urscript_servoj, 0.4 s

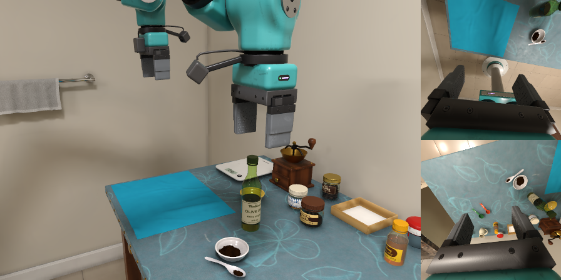R joints -12 33 82 -21 70 23, 671 -235 351, 0 0 -100, 5 100 0, 75. L joints -15 31 78 -20 76 20, 668 217 407, 3 -1 -100, -2 -100 1, 94. Camera 372 -609 481, 47 83 -29, 87 -49 0
servoj([-0.2118, 0.5742, 1.4366, -0.3630, 1.2296, 0.4009]) # right
rq_move(51) # right
servoj([-0.2653, 0.5440, 1.3591, -0.3420, 1.3190, 0.3404]) # left
rq_move(0) # left

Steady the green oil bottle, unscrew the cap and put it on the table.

servoj([-0.2521, 0.6662, 1.3527, -0.3583, 1.2357, 0.7168]) # right
rq_move(65) # right
servoj([-0.2685, 0.5527, 1.5026, -0.3333, 0.9693, 0.2374]) # left
